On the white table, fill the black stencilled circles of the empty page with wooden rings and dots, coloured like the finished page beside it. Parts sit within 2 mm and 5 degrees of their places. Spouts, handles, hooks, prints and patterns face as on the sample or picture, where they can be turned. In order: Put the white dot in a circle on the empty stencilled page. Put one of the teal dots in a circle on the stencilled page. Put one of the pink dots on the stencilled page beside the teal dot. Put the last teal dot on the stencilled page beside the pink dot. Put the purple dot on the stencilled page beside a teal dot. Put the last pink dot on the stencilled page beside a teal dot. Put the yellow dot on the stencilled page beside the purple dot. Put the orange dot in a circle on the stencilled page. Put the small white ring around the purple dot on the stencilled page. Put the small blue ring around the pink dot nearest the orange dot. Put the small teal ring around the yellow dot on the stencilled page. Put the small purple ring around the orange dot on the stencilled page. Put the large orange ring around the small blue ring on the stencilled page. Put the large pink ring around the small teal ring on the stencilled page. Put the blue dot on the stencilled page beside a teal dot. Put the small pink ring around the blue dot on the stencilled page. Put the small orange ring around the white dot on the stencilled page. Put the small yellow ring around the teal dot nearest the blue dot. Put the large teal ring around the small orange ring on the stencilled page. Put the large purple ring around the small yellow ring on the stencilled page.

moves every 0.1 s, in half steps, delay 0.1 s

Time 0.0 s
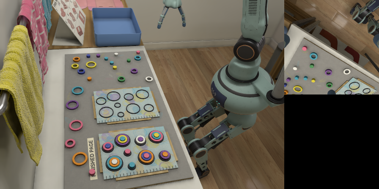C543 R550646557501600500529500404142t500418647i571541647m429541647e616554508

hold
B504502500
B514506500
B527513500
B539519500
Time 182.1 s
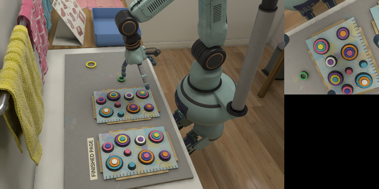C543 R514660457530595506435526429142t500418646i571541646m429541646e565553475

done
